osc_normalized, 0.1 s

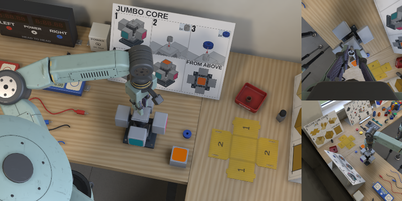R 619 27 939, 0 0 -100, 97 -25 0, 18. Base. Camera 6 -380 2278, 42 25 -87, 54 -84 1

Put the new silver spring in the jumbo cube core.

[0.000, 0.000, -0.034, 0.000, 0.000, 0.000, 1.00, 0.000, 0.000, 0.000]
